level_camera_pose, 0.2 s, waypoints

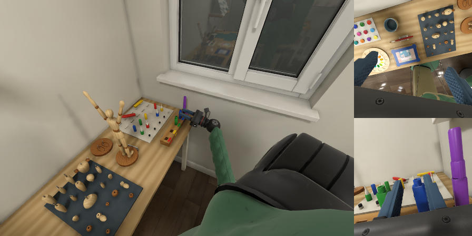R 40 633 715, -90 -18 41, 41 0 91, 34. L -548 101 137, 0 100 0, 80 0 60, 110. Base. Head -37 43. Camera 1512, 0 69 72, 100 0 0
R510658429410482541541500591034 L363525284500600500580500560110 B500500500 E500500

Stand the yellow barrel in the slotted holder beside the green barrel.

R507650421410485541541503591034
